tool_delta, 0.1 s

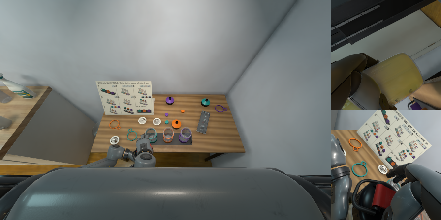R -120 647 136, 1 100 0, -29 0 96, 96, tips 17 -21 117, 30 114 119, 6 115 120, -19 115 116. L -102 780 137, 84 26 47, -47 -6 88, 66, tips 17 -3 125, 28 -94 126, 6 -76 126, -16 -83 121. Base. Head 0 58. Camera 1656, 0 85 53, 100 0 0

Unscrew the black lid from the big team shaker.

R499499510500500499500t500499500i500500500m500499500r500500500 L499500500500501500485t499465499i504517502m500518495r497503501 B500500500
